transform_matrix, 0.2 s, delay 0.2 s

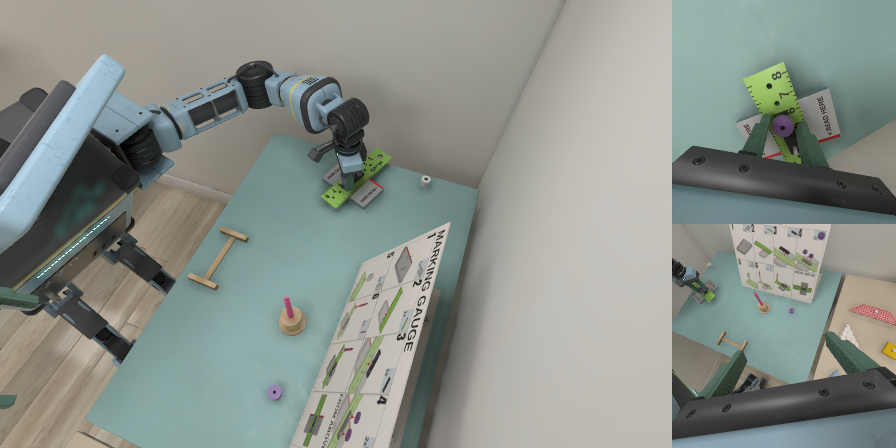R 433 -144 381, 46 45 -76, 69 -72 0, 110. L 486 528 49, 1 0 -100, -72 69 -1, 37. Base. Camera 831 -50 862, -30 46 -84, 84 55 0
right matrix: 0.552 0.693 0.463 0.433 0.529 -0.721 0.447 -0.144 0.644 -0.002 -0.765 0.381; gripper: 0.110
left matrix: -0.691 -0.722 0.007 0.486 -0.723 0.691 -0.001 0.528 -0.004 -0.006 -1.000 0.049; gripper: 0.037
base: 0.000 0.000 0.000

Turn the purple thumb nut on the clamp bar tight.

right matrix: 0.553 0.693 0.463 0.433 0.529 -0.721 0.447 -0.144 0.644 -0.002 -0.765 0.381
left matrix: 0.150 -0.989 0.007 0.486 -0.989 -0.150 -0.006 0.527 0.007 -0.006 -1.000 0.052
